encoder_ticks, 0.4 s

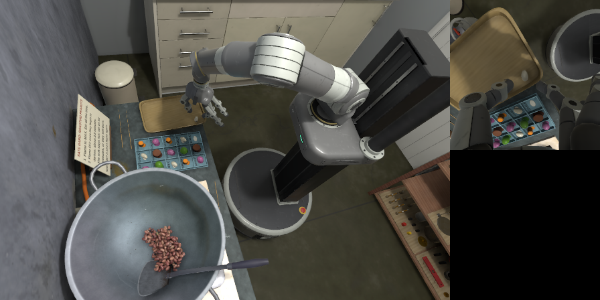R joints -21 58 -53 115 54 55 115, 503 -175 60, -1 1 -100, -92 39 1, 45, tips 0 -35 176, 30 125 157, 0 33 178, -30 123 159. Torso joints 776. Base. Camera 615 505 950, -21 -47 -86, -98 11 18
1805,2704,1449,3359,2659,2670,3352,45,0,-35,176,30,125,157,0,33,178,-30,123,159,776,0,0,2048

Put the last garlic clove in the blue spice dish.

1836,2722,1489,3337,2672,2635,3259,34,0,-30,176,30,124,157,0,27,178,-30,125,157,776,0,0,2048
